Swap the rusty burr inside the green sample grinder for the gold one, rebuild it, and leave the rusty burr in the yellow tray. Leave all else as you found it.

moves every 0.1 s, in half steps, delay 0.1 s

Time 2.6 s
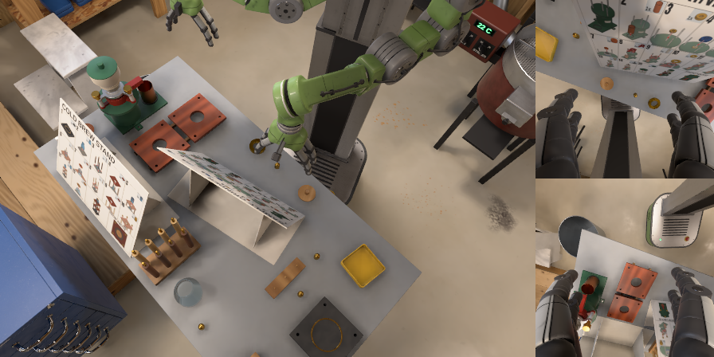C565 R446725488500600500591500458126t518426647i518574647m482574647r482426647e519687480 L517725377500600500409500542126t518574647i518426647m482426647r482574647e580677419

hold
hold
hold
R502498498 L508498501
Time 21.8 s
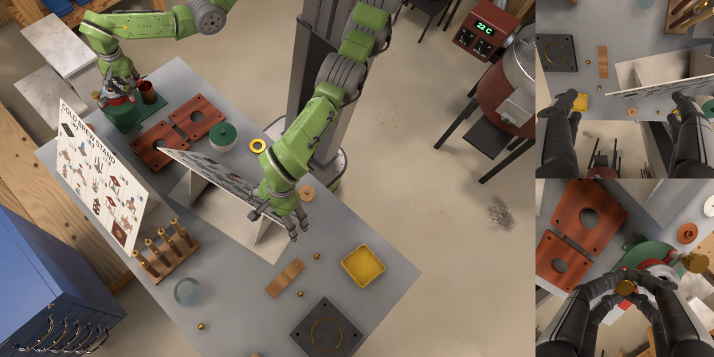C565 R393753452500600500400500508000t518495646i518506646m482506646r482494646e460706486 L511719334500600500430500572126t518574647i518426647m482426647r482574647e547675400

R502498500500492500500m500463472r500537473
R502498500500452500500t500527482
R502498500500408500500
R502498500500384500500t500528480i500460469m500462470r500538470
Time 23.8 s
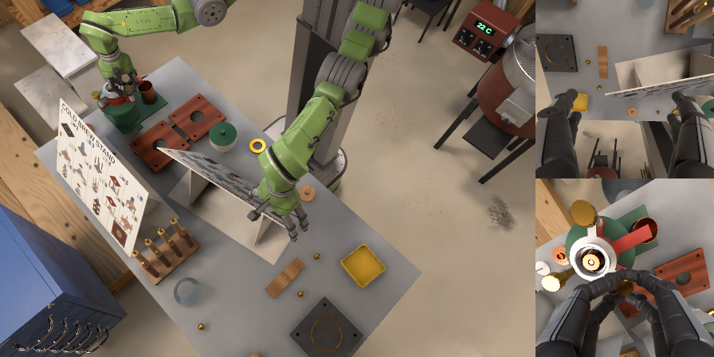C565 R393753452501600500590499544000t519497645i518506646m482504645r482495645e461698486 L511719335500600500430500572126t518574647i518426647m482426647r482574647e547675400

R502498500500382500500
R502500500500380500500
R502500500500380500500
R502500500500380500500
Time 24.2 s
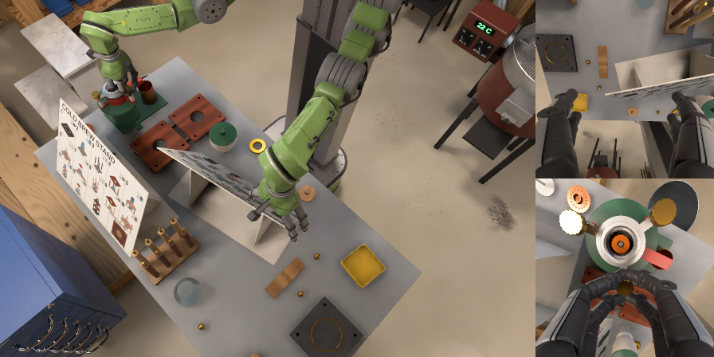C565 R393753452500600500512500599000t518497645i518506646m482504645r482495645e462695486 L511719334500600500430500572126t518574647i518426647m482426647r482574647e547675400

R502500500500380500500
R502500502500380500500
R502500502500390500500t500534473i500452456m500454457r500546458
R502500500500436500500t500525482i500462470m500464471r500537471
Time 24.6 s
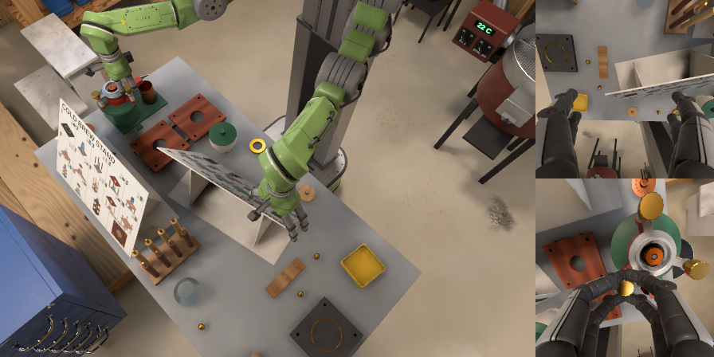C565 R393753452500600500431500573000t518497645i518506646m482504645r482495645e462692487 L511719334500600500430500572126t518574647i518426647m482426647r482574647e547675400

R502500500500492500500t500505495i500486491m500488492r500513492
R500500500498552500500t500490501i500506500m500508501r500492501
R500500502498596500500t500489502i500509501m500510502r500490502
R502498502500616500500m500509502
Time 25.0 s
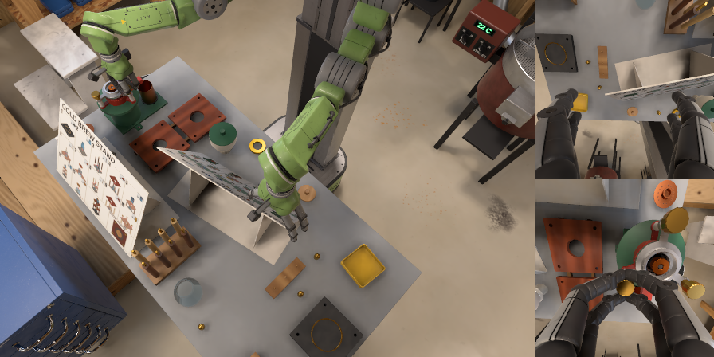C565 R393753452500600500437500578000t519492645i518507645m482507645r482493645e462693487 L511719334500600500430500572126t518574647i518426647m482426647r482574647e547675400

R502498500500618500500m500507501r500493501
R502498500500618500500m500503500r500497500
R502498502500618500500m500501500
R502498502500618500500
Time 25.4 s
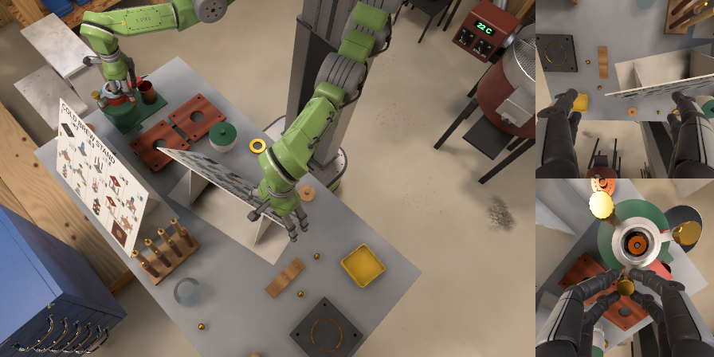C565 R393753452500600500509500600012t519486647i518514646m482515647r482485646e462695487 L511719334500600500430500572126t518574647i518426647m482426647r482574647e547675400

R502498502500618500500
R502498500500618500500
R500500502500618500500
R502500500500618500500
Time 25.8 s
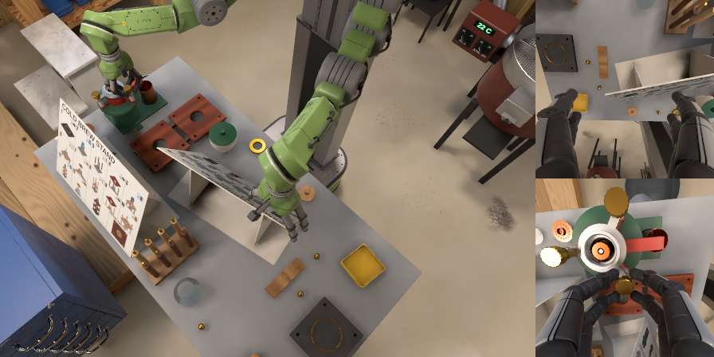C565 R393753452500600500588500548013t519485647i518514646m482515647r482485646e462699486 L511719334500600500430500572126t518574647i518426647m482426647r482574647e547675401

R502498500500618500500
R502498502500618500500
R502498502500618500500
R502498502500618500500
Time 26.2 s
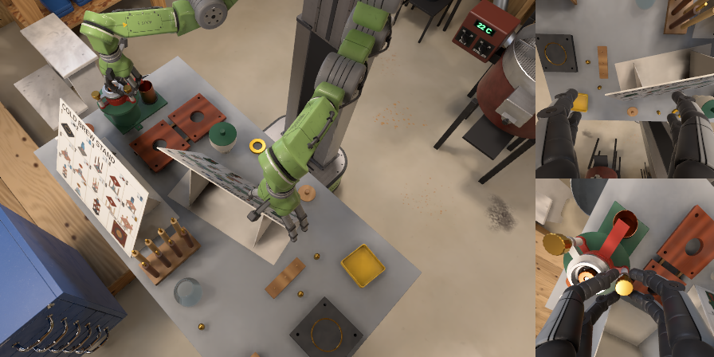C565 R393753452500600500593500463013t519485647i518514646m482515647r482485646e461701486 L511719334500600500430500572126t518574647i518426647m482426647r482574647e547675401

R502500500500618500500
R500498500500620500500
R502498500500620500500
R502498502500618500500
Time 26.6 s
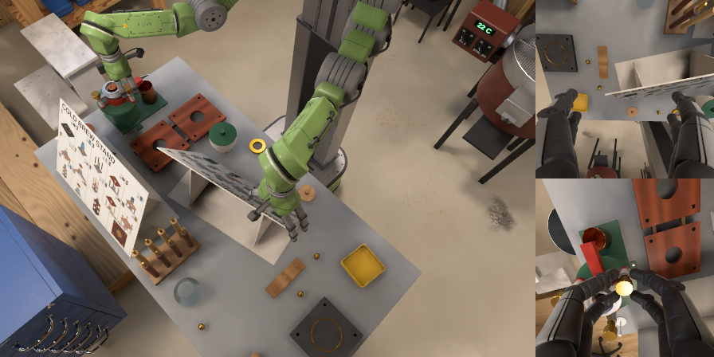C565 R393753452500600500530500405013t519485647i518514646m482515647r482485646e461703486 L511719334500600500430500572126t518574647i518426647m482426647r482574647e547675401

R502500502500618500500
R500498502500618500500
R500498502500618500500t500504500i500498500m500497500r500502500
R502498502500618500500t500506500i500495500m500495500r500504500
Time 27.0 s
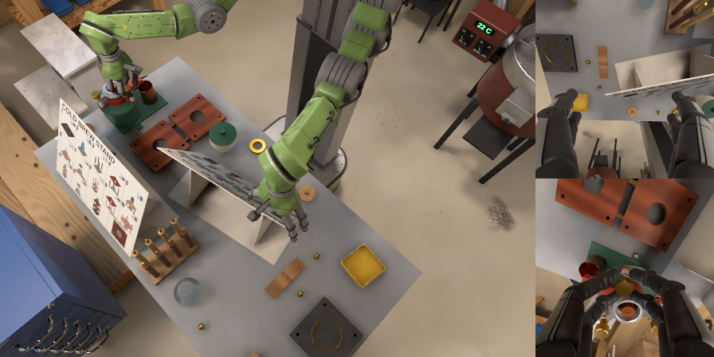C565 R393753452500600501446501416013t519485647i518514646m482515647r482485646e460705486 L511719334500600500430500572126t518574647i518426647m482426647r482574647e547675401

R502498502500618502500m500495500r500504500e500498500 Le498502498
R502500500500618502500t500506500i500495500m500495500r500505500
R502500500498610500500t500506500i500495500m500495500r500505500
R502498502498570500500i500495500m500495500r500505500
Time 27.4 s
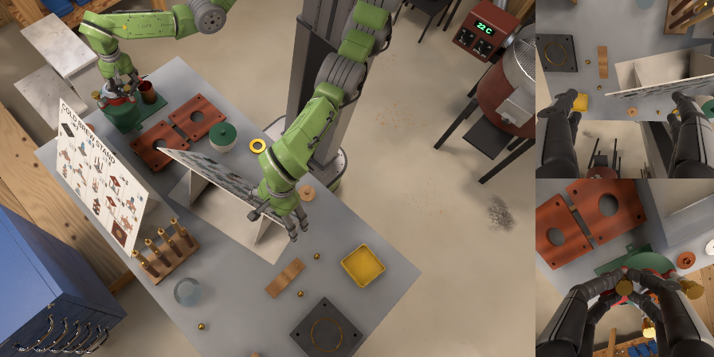C565 R393753452500600501401500487001t519493647i518509647m482510647r482489646e460705486 L511719334500600500430500572126t518574647i518426647m482426647r482574647e547675400

R502498502500526500500i500495500m500499500r500505500
Rt500509496i500489495m500489495r500510496
Rt500520488i500473484m500473484r500526485
R502498500500492500500t500527482i500463474m500463475r500535475
